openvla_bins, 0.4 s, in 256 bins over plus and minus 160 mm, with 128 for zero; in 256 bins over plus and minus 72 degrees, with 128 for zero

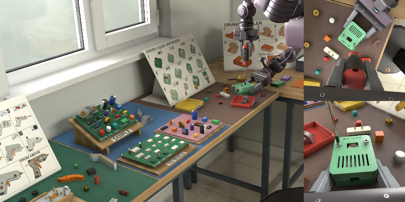R 486 -60 2100, -78 60 -18, -42 -29 86, 66. L 456 -229 2003, 6 93 35, 87 12 -48, 31. Base. Camera 1478, -6 -93 -36

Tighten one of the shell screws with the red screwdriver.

128 128 128 128 128 128 129 126 128 128 123 49 99 51 128 128 128
